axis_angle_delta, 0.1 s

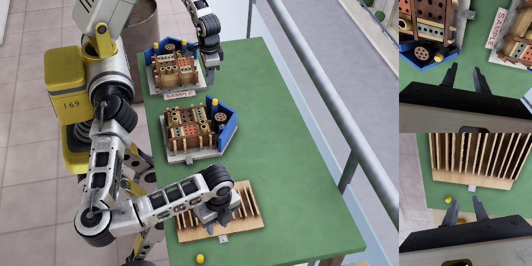R 251 -490 94, 1 0 -100, 96 30 1, 34. L 381 47 138, 1 0 -100, 7 100 0, 37. Base. Camera 72 -1050 1112, 16 65 -74, 97 -25 -2

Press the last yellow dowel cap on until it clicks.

right position: -4.1 -2.6 -2.1; rotation: -0.07 0.01 -1.00 4.3; gripper: 3.2
left position: 0.1 5.8 0.6; rotation: 0.21 0.86 0.47 0.3; gripper: 3.9
base: 0.0 0.0 0.0
